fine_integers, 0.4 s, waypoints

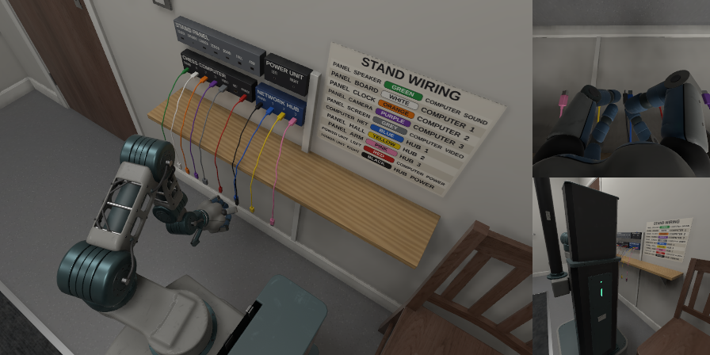R 283 -401 600, 0 -70 -72, 71 -51 50, 17, tips 0 -14 157, 21 0 125, 0 22 158, -22 0 158. Base. Camera -220 66 1693, 35 -50 -80, -82 -58 0
28287,-40126,60034,22201,9186,-3678,1723,0,-1396,15702,2078,0,12471,0,2227,15750,-2170,0,15752,0,0,0

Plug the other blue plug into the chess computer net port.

29584,-40348,59946,22207,9174,-3696,1740,0,-1397,15701,2084,0,12464,0,2160,15724,-2179,0,15748,-3,0,-2
